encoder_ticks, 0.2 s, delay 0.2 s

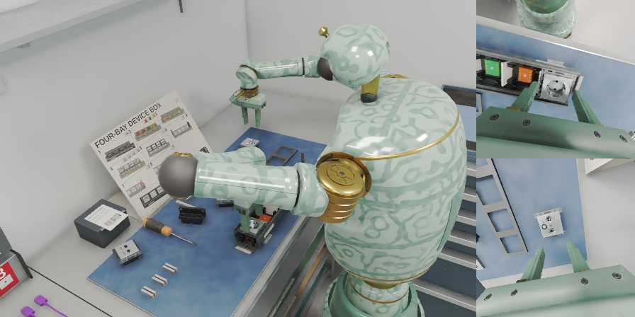R joints 96 41 -89 70 -127 106 -93, 600 -315 117, 0 -1 -100, 100 -2 0, 44. L joints 116 33 -123 132 105 -75 117, 349 134 80, 0 0 -100, 1 100 0, 67. Torso joints 280. Base. Camera -121 884 904, 46 -69 -56, -86 -51 -8
3135,2520,1037,2849,607,3254,985,44,3365,2425,652,3554,3238,1195,3385,67,280,0,0,2048

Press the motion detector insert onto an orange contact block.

3135,2519,1037,2846,607,3254,984,44,3389,2370,683,3447,3339,1190,3390,67,280,0,0,2048
